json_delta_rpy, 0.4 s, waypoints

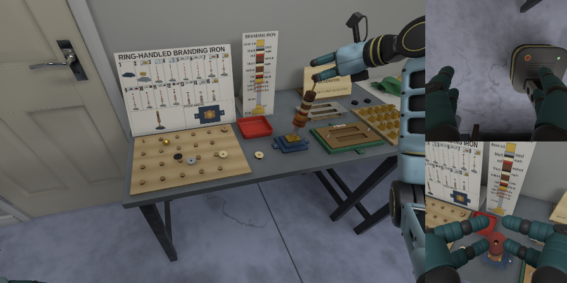R 583 -401 1064, 77 28 -57, 35 -94 1, 13, tips 19 -15 109, 19 14 109, -19 17 110, -19 -17 110. L 251 369 789, 0 0 -100, 0 -100 0, 112, tips 19 66 131, 19 -66 131, -19 -66 131, -19 66 131. Base. Head -12 45. Camera 132 -17 1302, 69 -15 -71, -21 -98 0

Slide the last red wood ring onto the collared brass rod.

{"right": {"position": {"x": 0.1, "y": 0.4, "z": -5.6}, "rotation": {"roll": 0.0, "pitch": 0.1, "yaw": 0.0}, "thumb": {"thumb_x": 0.0, "thumb_y": -0.1, "thumb_z": 0.1}, "index": {"index_x": 0.0, "index_y": 0.0, "index_z": 0.5}, "middle": {"middle_x": 0.0, "middle_y": -17.0, "middle_z": -14.0}, "ring": {"ring_x": 0.0, "ring_y": 18.0, "ring_z": -14.0}}, "left": {"position": {"x": 0.0, "y": 1.0, "z": -0.5}, "rotation": {"roll": 0.0, "pitch": -0.1, "yaw": 0.0}}, "base": {"forward": 0.1, "left": -0.2, "turn_left": 0.0}}
